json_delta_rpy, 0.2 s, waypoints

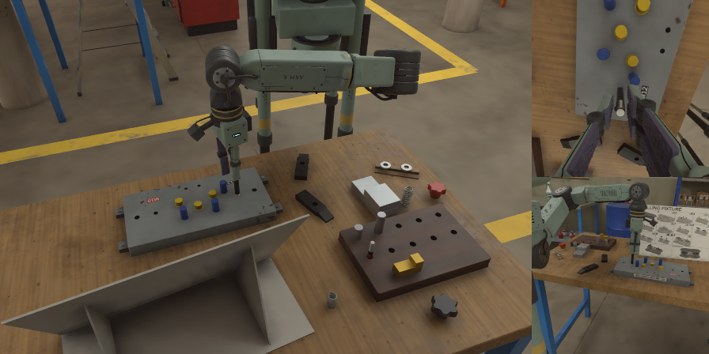R 589 -237 107, 0 0 -100, -92 -39 0, 18. Base. Camera 1359 -198 731, -76 3 -65, 6 100 -2

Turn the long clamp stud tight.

{"arm": {"position": {"x": 2.3, "y": 2.2, "z": 0.0}, "rotation": {"roll": 0.0, "pitch": 0.0, "yaw": 30.5}}, "base": {"forward": 0.0, "left": 0.2, "turn_left": 0.0}}
